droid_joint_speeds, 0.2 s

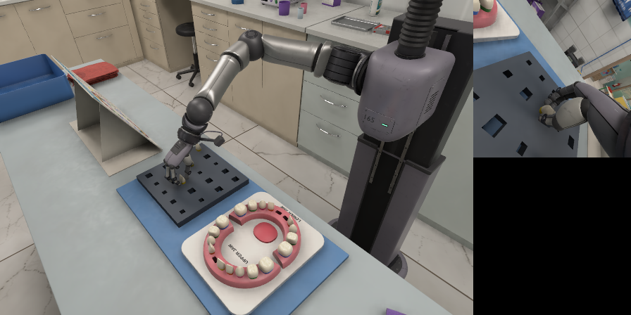R joints 111 66 54 94 -105 -41 37, 566 -309 44, 0 0 -100, 100 0 0, 17, tips 12 25 105, 20 54 105, 6 55 106, -9 34 55. Torso joints 757. Base. Camera 837 300 645, -47 -61 -64, -76 64 -5

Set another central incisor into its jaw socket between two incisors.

[0.00, 0.00, 0.00, 0.00, 0.00, 0.00, 0.00, 0.92, 0.000, 0.023, 0.000, 0.000, -0.023, 0.000, 0.000, -0.027, -0.001, 0.000, 0.000, 0.000, 0.000, 0.000, 0.000, 0.00]
